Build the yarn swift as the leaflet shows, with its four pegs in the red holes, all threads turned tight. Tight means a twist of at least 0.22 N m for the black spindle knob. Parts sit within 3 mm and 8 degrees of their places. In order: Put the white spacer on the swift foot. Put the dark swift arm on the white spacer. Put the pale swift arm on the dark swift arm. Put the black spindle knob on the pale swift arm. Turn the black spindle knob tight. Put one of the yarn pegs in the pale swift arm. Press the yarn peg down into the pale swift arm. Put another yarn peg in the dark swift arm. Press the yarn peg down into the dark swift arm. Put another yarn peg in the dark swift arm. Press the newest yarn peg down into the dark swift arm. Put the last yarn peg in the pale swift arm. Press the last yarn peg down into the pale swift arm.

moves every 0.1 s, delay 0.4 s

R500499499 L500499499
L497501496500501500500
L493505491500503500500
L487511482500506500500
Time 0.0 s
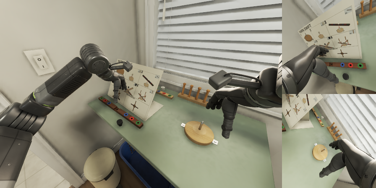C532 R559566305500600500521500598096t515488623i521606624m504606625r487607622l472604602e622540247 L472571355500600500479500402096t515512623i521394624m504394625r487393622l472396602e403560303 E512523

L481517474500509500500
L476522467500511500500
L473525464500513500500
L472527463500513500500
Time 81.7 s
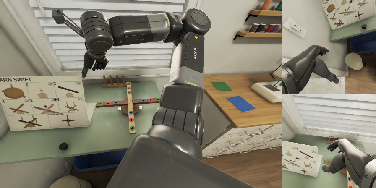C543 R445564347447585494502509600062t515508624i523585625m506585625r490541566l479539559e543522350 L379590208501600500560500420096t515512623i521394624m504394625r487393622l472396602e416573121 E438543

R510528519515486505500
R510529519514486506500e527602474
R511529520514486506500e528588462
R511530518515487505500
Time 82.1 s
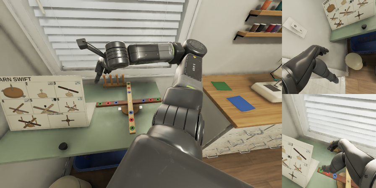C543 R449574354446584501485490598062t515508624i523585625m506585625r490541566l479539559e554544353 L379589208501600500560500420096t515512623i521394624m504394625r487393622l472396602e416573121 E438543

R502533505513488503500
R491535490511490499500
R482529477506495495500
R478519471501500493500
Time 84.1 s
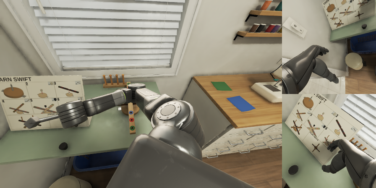C543 R421613316479598505455486588062t515508624i523585625m506585625r490541566l479539559e498594347 L379590208501600500560500420096t515512623i521394624m504394625r487393622l472396602e416573121 E438543

R489522484498500495500e481485489
R498516496e494490498
R501509501e498493501
R502503501e499494501
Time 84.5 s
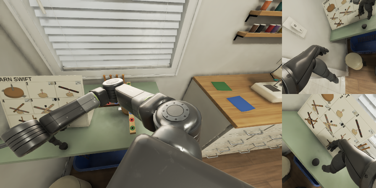C543 R409621298498600502455498589062t515508624i523585625m506585625r490541566l479539559e473582338 L379590208501600500560500420096t515512623i521394624m504394625r487393622l472396602e417573121 E438543

hold
hold
R501499500
hold
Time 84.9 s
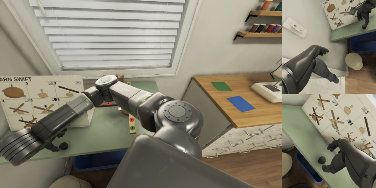C543 R407627296500600500455500589062t515508624i523585625m506585625r490541566l479539559e468577335 L379589208501600500560500420096t515512623i521394624m504394625r487393622l472396602e416573121 E438543

hold
hold
hold
R502499501
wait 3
R502514497t500507500i500494500m500495500e498498498
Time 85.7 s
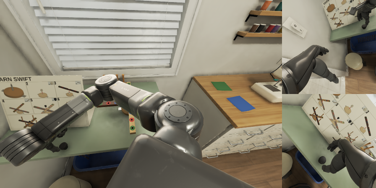C543 R408627295500600500455500589062t515508624i523585625m506585625r490541566l479539559e468577335 L379590208501600500560500420096t515512623i521394624m504394625r487393622l472396602e417573121 E438543

R503527494t500513500i500488500m500489500e495496496
R503528495t500513500i500488500m500488500e495496496
R502517498499500501500t500511500i500488500m500488500e497496498
R502507500t500509500i500489500m500488500
Rt500508500i500496500m500495500
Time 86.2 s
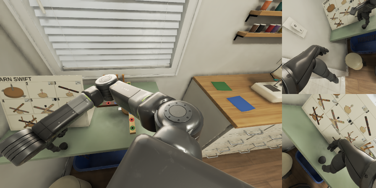C543 R408629295500600500455500589059t515510624i523584625m506585625r490541566l479539559e467576335 L379590208501600500560500420096t515512623i521394624m504394625r487393622l472396602e417573121 E438543

Rt500499500i500498500
Rt501512496i499494498m500494497r500500498l500501499
Rt503526491i498486496m500486495r500500497l500500498
Rt504537484i498482493m500482492l501500497
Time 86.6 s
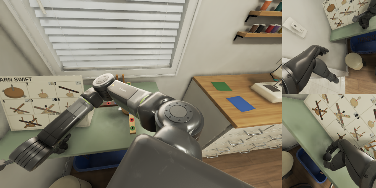C543 R408638294500600500455500589029t515524624i523568625m506569625r490541566l479539559e466575334 L379590208501600500560500420096t515512623i521394624m504394625r487393622l472396602e417573121 E438543

R500498500t504535485r500500497l501500497e497495499
R501495500t504536484i498481493m499481492r500500497e496490500
R501486501t504536485i497481494r500500497l500500498e496482501
R504476503500501500500t503535485r500500497l500500498e499480504
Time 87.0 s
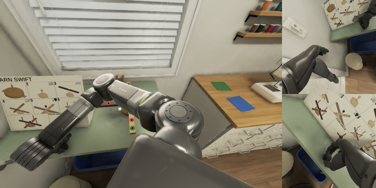C543 R408638294500600500455500589025t515526624i523566625m506567625r490541565l479539558e466575334 L379590208501600500560500420096t515512623i521394624m504394625r487393622l472396602e417573121 E438543

R514468512500504500500t503532487i497483495m499483493l500500498e507472512
R526468522500506500500t502529489i497485495m499485494r500500497l500501498e516467520
R537473532500509500500t502525492i497487496m500487495l500501498e525462526
R545482538500511499500t502522493i498488496m500488496r499501498e532470527
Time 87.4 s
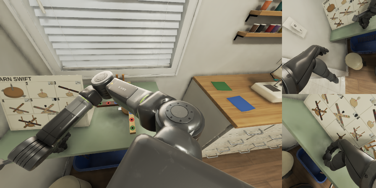C543 R409636294500600500455500589024t516527624i525565625m506567625r490540562l479539555e465572334 L379590208501600500560500420096t515512623i521394624m504394625r487393622l472396602e417573121 E438543

R548486540500512499500t501520494i499489497m500489496l500501499e537472526
R548488540500512499500t501520494i499490497m500490496r500501499e542478526
R547488540500512500500r500501499l500501499
R547488540500512500500t501522493i498489497m500489496
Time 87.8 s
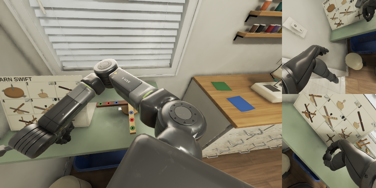C543 R415625299499600500460500592024t515527624i524565625m505567625r491540559l479540553e471560341 L379590208501600500560500420096t515512623i521394624m504394625r487393622l472396602e417573121 E438543

R547487540500512500500t502526491i498487496m500487495r500501499
R548488541500512499500t502528490i498486496m500486495r500501499
R547488540500512499500t503529489i497486495
R547488540501512499500i497486495m499486494
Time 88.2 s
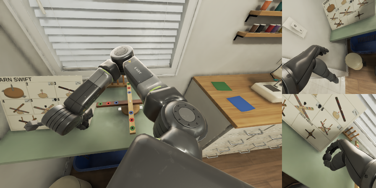C543 R435620316500600500477500597025t515526624i524565625m506566625r490541557l478541551e487551352 L379590208501600500560500420096t515512623i521394624m504394625r487393622l472396602e417573121 E438543

R547487540501512499500t502528490
R547488540500512500500t502527490m499486494
R547488540500512500500t502526491i498487496m500487495
R546489539500512500500t502525492m500488495
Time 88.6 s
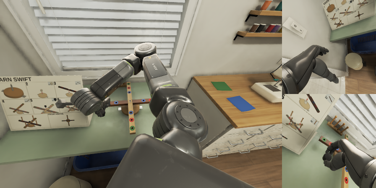C543 R453615332500600499493501600024t515527624i524565625m507567625r490543556l478541551e511550359 L379590208501600500560500420096t515512623i521394624m504394625r487393622l472396602e416573121 E438543

R543494537501511499500t502524492i498488496
R537501533501510499500
R524510521500507499500t502523493m500489496
R510514509
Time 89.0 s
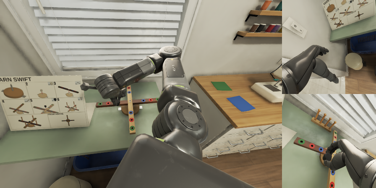C543 R469611345499600499507501600024t515527624i524565625m506566625r490543556l478541551e538553359 L379590208501600500560500420096t515512623i521394624m504394625r487393622l472396602e416573121 E438543

R502512502
R499507500501500500500
hold
Rt502525492m499488496
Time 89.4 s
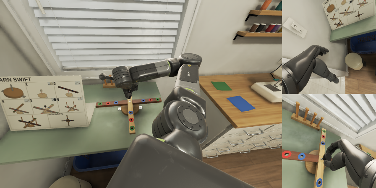C543 R486610360500600500522500597024t515526624i523565625m506566625r490543556l478541551e557557353 L379589208500600500560500420096t515512623i521394624m504394625r487393622l472396602e416573121 E438543

Rt502527491i498487496m499487495
hold
hold
hold
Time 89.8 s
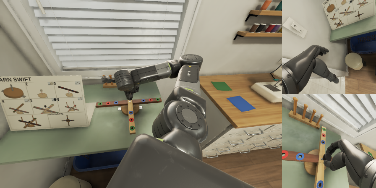C543 R487614360500600500523500597025t515526624i523565625m506566625r490543556l478541551e557558353 L379589208501600500560500420096t515512623i521394624m504394625r487393622l472396602e416573121 E438543

hold
R498499500t502525491m500488495
hold
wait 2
R499504500t501527491m500487495
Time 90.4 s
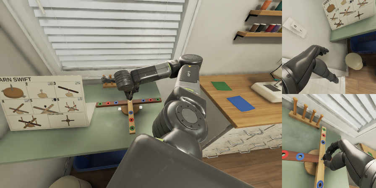C543 R487614360500600500523500597024t515526624i523565625m505566625r490543556l478541551e557558353 L379589208500600500560500420096t515512623i521394624m504394625r487393622l472396602e416573121 E438543

R499507499
R499507499
R499505500
Rt502525492i499487496m500488495
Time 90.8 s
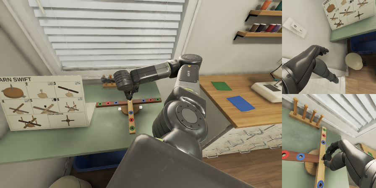C543 R486614360500600500523500597024t515526624i523565625m505566625r490543556l478541551e557558353 L379589208500600500560500420096t515512623i521394624m504394625r487393622l472396602e416573121 E438543

R499501501
R499500500t501524492i499488496
R499500499
R500500499
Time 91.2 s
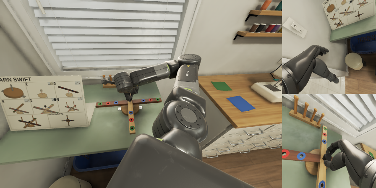C543 R486617360500600500523500597024t515526624i523565625m505566625r490543556l478541551e556558353 L379589208500600500560500420096t515512623i521394624m504394625r487393622l472396602e416573121 E438543

R501500499
R501500500
R500501501
R499502501t502523493i498489497
